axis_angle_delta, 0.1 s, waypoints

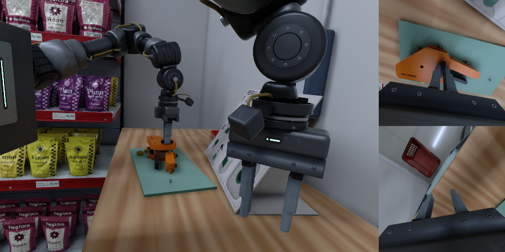R 619 -112 115, 0 0 -100, -86 51 0, 42. L 445 376 79, 0 1 -100, 33 -94 -1, 8. Base. Camera 503 -383 281, 2 98 -19, 100 -1 7

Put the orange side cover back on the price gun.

right position: -0.1 0.0 0.1
left position: 0.0 0.0 -0.8; rotation: -0.29 0.32 0.90 0.7; gripper: 0.6
base: -0.1 0.0 0.0
